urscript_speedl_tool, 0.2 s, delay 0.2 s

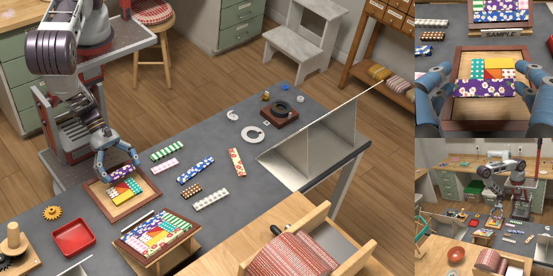R -227 1129 942, 51 60 -61, -76 0 -64, 92, tips 18 -54 147, 18 54 147, -18 56 146, -18 -56 146. Base. Camera 1200, 3 72 70, 100 -5 0

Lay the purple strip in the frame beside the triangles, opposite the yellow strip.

speedl(in_tool([-0.002, 0.008, 0.002, 0.00, 0.00, 0.00]), a=5)
rq_move(69)
set_thumb([0.000, 0.000, 0.000])
set_index([0.000, 0.000, 0.000])
set_middle([0.000, -0.005, 0.001])
set_ring([0.000, 0.010, 0.001])
set_base([0.000, 0.000, 0.00])
